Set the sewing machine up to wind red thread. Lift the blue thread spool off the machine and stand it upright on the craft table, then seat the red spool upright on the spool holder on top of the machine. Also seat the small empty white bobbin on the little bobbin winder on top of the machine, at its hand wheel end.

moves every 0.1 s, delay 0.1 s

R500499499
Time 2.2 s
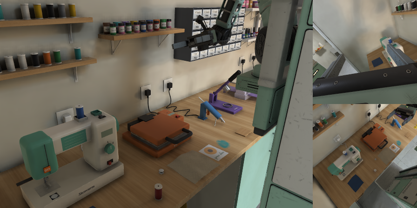C522 R523534486426507433437529572110e592451504

R496502496501499497500
R491507491502497493494
R483513485505495485500
R477519480508493477493
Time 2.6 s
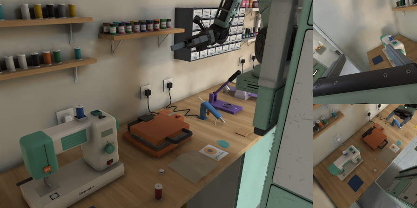C522 R521536484428513431438532571104e590450503

R471523476512492473500
R466527473515493472495
R464528473518497474500
R462528474520500477494
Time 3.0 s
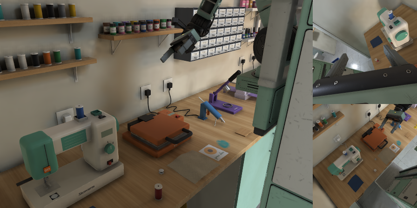C522 R508546475447549430444542572094e579445493

R462526475522504483500
R460526476522507488495
R460525477522510493500
R459524477521513497494
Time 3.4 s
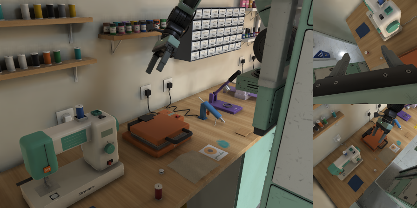C522 R492557465458577452458530586083e568443481

R463520480517514501500
R471516484513512503500e482514517
R477514488510511504500e486525545
R477511490509511505495
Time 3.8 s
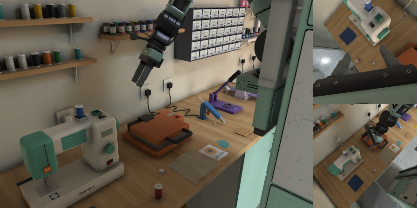C522 R478565457451585478473509596077e558446479

R472513487509515508500e469539540
R462516481509520513494e451547523
R455518477507524518500e437555507
R455517477505525520496
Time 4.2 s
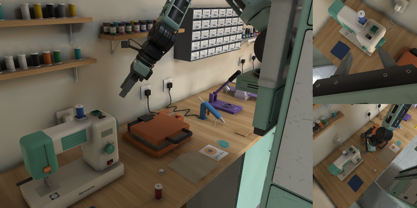C522 R464571451438578501496495600066e545462494

R460515479502525520500
R466515481500523519500
R475512485500518515500
R483509489500512510500
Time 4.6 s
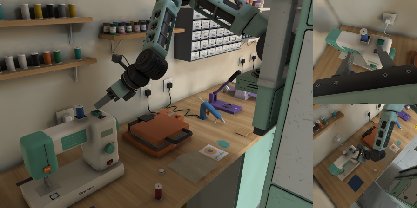C522 R449578443424560526531497595062e521483487

R491504494500506506500
hold
hold
hold
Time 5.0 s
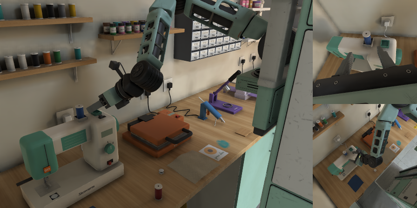C522 R445579441422554532538500592062e514491481

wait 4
R496501503500500500496
R489504507500500500491
R480509513
R473511517500501500487
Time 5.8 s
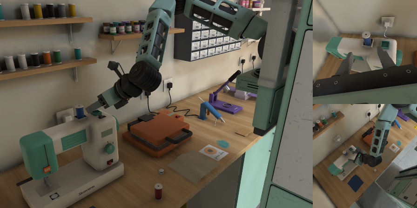C522 R443580443422554532538500593062e514491482

R473513518500501499500
R475512515
R480511511
R483509508
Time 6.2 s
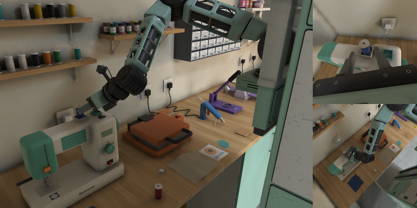C522 R432585450423555533539500592049e513497484

R486508506
R489506504
R494504502
hold
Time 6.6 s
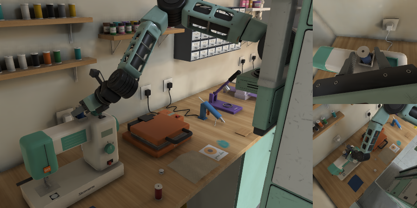C522 R426589453423555533539500592049e511502484

hold
R501499499500500500474
hold
hold
hold
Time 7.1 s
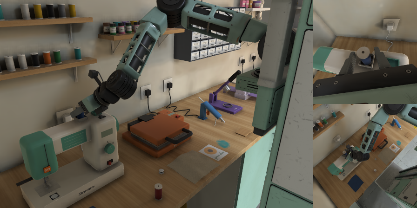C522 R425590453423555533539500592049e511502484

hold
R501499500500500500493
hold
hold
R501499499
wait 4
R501499498
hold
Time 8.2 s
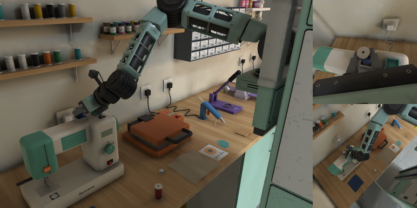C522 R425590453423555532539500592026e511502484

hold
hold
R501490499
R501481498
R505472495
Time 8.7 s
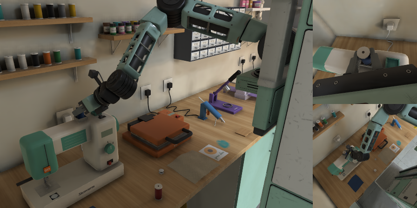C522 R425589453423555532539500592026e511501484

R510471489
R521478477500498500500
R530491466500497500500
R534505461500496500500
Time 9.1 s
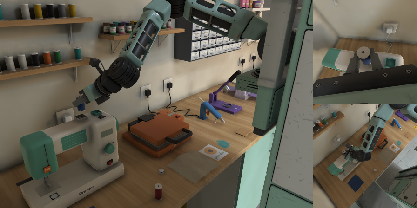C522 R429579448423555531538500593026e514493483

R533516461500495500500
R527530467500495500500
R521540473500495500500
R516549479500496500500
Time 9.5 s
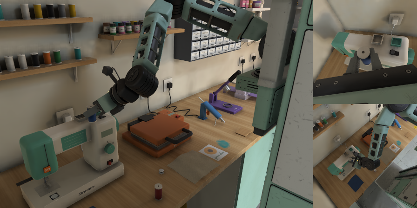C522 R442584433421555526532500595026e511496478

R511550484500496500500
R508553487500497500500e487542486
R507554489500497500500e489543485
R506552490500497501500
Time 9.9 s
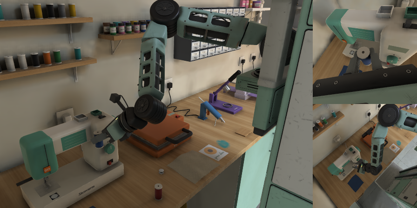C522 R447605426420556522527500596026e504513472

R505553490500496500500
R505554491500496500500
R505552491500496500500
R505549492500497500500e500538486
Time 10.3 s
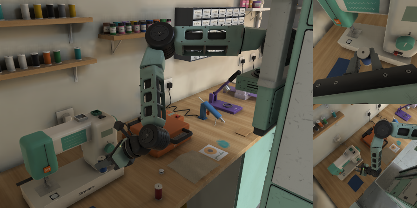C522 R448627422419555518522500598026e502531467

R504542493500497500500e502534488
R503533496e503528492
R502528498e503522493
R501522498e503518495
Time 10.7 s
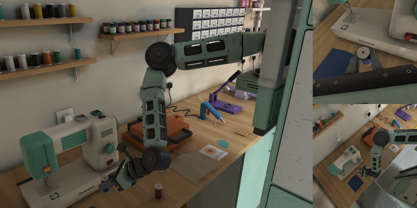C522 R450645420418555515518500598026e503546463

R501516499e503515497
R501509499e502508499
Re500501498
hold
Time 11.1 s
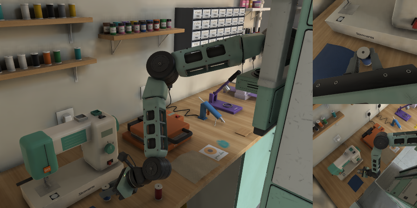C522 R450653420418555515518500598026e504552461

hold
hold
R501500500
R500502500
R500504500
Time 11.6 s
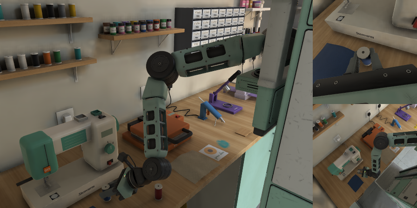C522 R450653420418555515518500598026e503552461

R501504500
R501504500
R501504500
R501499500
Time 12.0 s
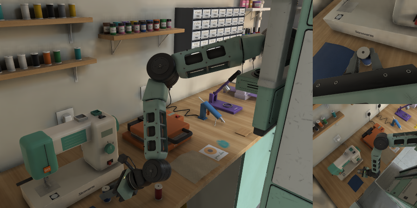C522 R450655420418555515518500598026e504553460

hold
hold
R500500499
hold
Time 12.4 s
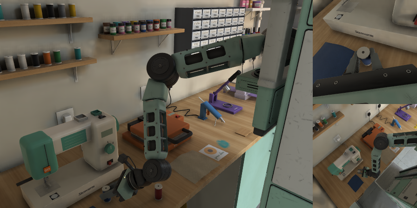C522 R450655420418555515518500598026e504553460

hold
R501499499500500500526
hold
hold
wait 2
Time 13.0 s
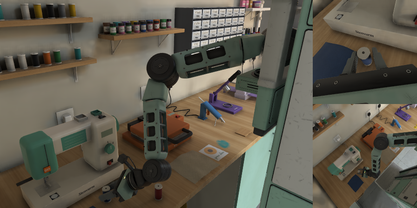C522 R450655420418555515518500598051e504553460

R505497499
R511492498
R519485497
R527479496
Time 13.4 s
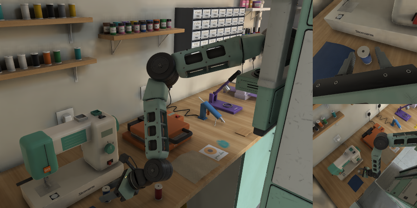C522 R452653419418555515518500598052e504552461

R535477496500499500500
R541478497500499500503
R545480500500499499500e499490505
R549483502500498499505e499492504
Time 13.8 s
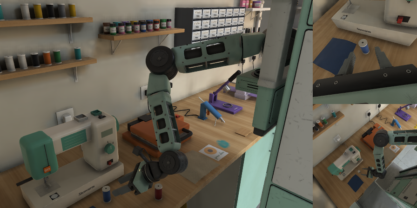C522 R465645418418555514517500599052e503547464

R551487503500498499500e500498503
R552491503500498499500e502508501
R552496503e502514498
R554500503500498499503e504521495
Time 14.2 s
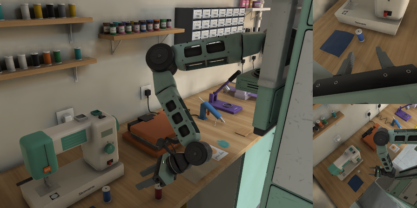C522 R485639419419557512514500599057e503546465

R550502502e504523493
R545504503500499499500e505524492
R535504502
R525503501500499500500
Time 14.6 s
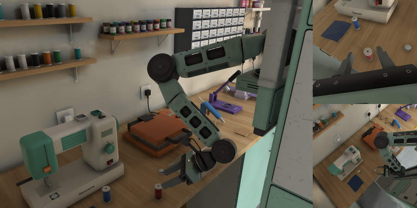C522 R506640421419558510512500599060e505555463

R514502500
hold
hold
hold
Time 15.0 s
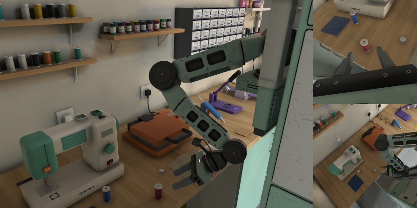C522 R513641421419558509511501599060e506560461

hold
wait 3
R494506500500500500496
R486513501500500500489
R478520502
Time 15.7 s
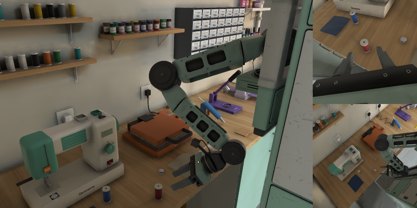C522 R511643421419558509511500599060e506560461

R474522502501500500488
R475521502e500499501
R479517502e499498500
R484513502
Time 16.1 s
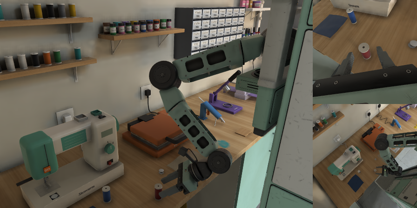C522 R501651422419558510512500599060e506560462

R487510502
R492505501
hold
hold
